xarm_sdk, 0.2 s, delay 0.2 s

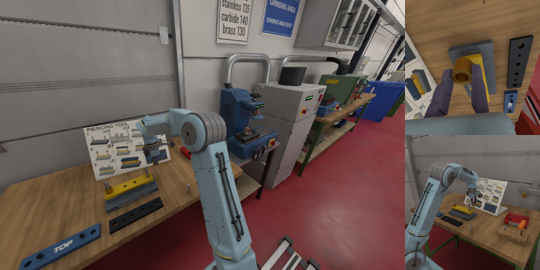R 585 32 147, 1 -1 -100, -100 1 -1, 27. Base. Camera 16 134 585, 73 -49 -48, -56 -83 0
arm.set_servo_cartesian([584.6, 31.7, 146.6, -179.5, -0.4, -90.4])
arm.set_gripper_position(318)
base.move(0.0, 0.0, 0.0)

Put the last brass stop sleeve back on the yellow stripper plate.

arm.set_servo_cartesian([583.5, 80.8, 162.4, -179.5, -0.4, -90.4])
arm.set_gripper_position(1)
